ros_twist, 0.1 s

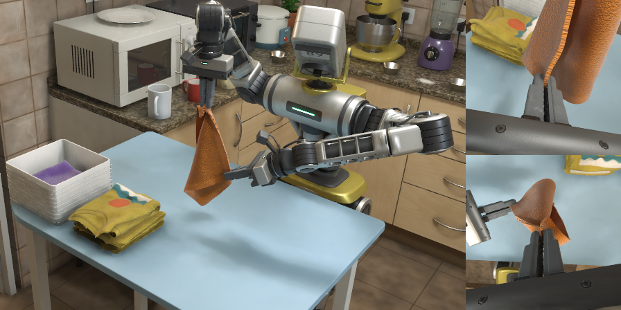R 457 -80 352, 0 0 -100, 32 -95 0, 4. L 444 -3 174, 26 -85 -45, -95 -30 0, 3. Base. Camera 1507 774 906, -72 -52 -46, -61 79 6

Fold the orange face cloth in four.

right_twist: {linear: {x: 0.018, y: 0.056, z: -0.004}, angular: {x: 0.12, y: -0.02, z: 0.48}}
right_gripper: {position: 0.004}
left_twist: {linear: {x: -0.056, y: 0.109, z: 0.040}, angular: {x: 0.38, y: 0.16, z: 0.43}}
left_gripper: {position: 0.000}
cmd_vel: {linear: {x: 0.000, y: 0.000}, angular: {z: 0.00}}
